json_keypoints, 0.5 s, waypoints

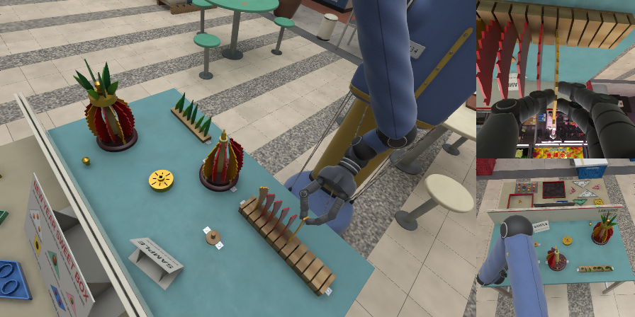R 783 15 201, 80 -2 -60, 5 100 4, 0, tips 0 -11 176, 15 11 178, -15 10 178. Base. Camera 1217 12 813, -55 -36 -76, -66 74 13
{"arm": {"points": [687.2, 17.5, 272.7, 782.8, 5.2, 200.5, 783.9, 25.1, 201.3], "thumb": [0.0, -11.3, 175.9], "index": [15.2, 10.5, 177.9], "middle": [-15.2, 10.2, 177.9]}, "base": [0.0, 0.0, 0.000]}

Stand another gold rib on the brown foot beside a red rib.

{"arm": {"points": [703.5, 16.5, 419.4, 782.9, 5.9, 329.6, 784.3, 25.8, 330.6], "thumb": [0.0, -1.2, 171.6], "index": [15.2, 1.6, 173.9], "middle": [-15.2, 1.7, 174.3]}}
